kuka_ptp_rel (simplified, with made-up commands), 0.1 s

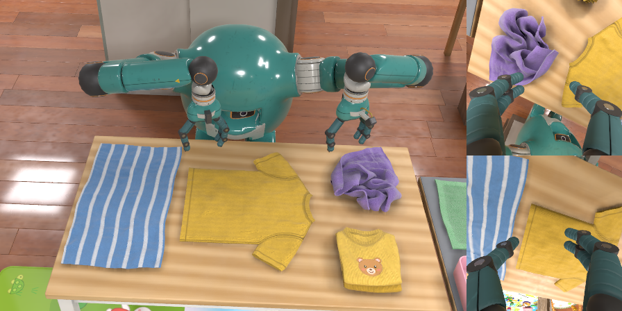R joints 150 62 -72 108 121 -102 -27, 430 -78 919, 0 0 -100, -36 93 0, 73, tips 0 -50 146, 12 40 147, -12 40 147. L joints 156 94 -80 108 -60 113 -10, 440 304 951, 1 1 -100, 47 -88 -1, 73, tips 0 50 146, 12 -41 147, -12 -41 147. Torso joints 220. Base. Camera 1634 23 1993, -73 -1 -68, -4 100 2

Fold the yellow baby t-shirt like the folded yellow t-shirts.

R: PTP_REL {A1 -0.67, A2 0.26, A3 0.47, A4 0.69, A5 -0.32, A6 0.07, A7 -2.16}
R: GRIP(54.6)
R: SET_thumb({thumb_x 0.0, thumb_y 2.0, thumb_z 0.0})
R: SET_index({index_x 0.0, index_y -3.1, index_z 0.1})
R: SET_middle({middle_x 0.0, middle_y -3.1, middle_z 0.1})
L: PTP_REL {A1 0.25, A2 -0.77, A3 -0.01, A4 1.33, A5 0.78, A6 -0.81, A7 5.83}
L: GRIP(55.1)
L: SET_thumb({thumb_x 0.0, thumb_y -2.3, thumb_z 0.0})
L: SET_index({index_x 0.0, index_y 3.0, index_z 0.0})
L: SET_middle({middle_x 0.0, middle_y 3.0, middle_z 0.0})
